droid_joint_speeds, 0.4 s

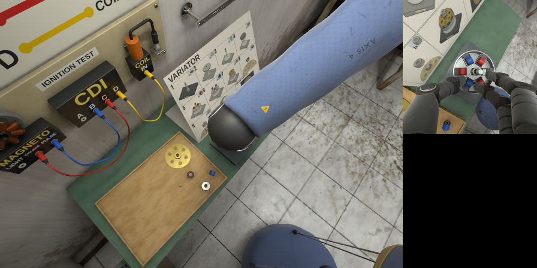R joints 122 13 -134 108 -72 20 -36, 711 -161 93, -3 -38 -92, -88 -42 21, 28, tips 0 -20 176, 15 43 178, -15 19 178. Torso joints 580. Base. Camera 643 140 750, 22 -32 -92, -77 -64 4

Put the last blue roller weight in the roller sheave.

[0.12, -0.13, -0.01, 0.37, 0.13, -0.53, -0.35, 0.85, 0.000, 0.000, 0.000, 0.000, -0.016, 0.001, 0.000, 0.000, 0.000, 0.003, 0.000, 0.000, 0.000]
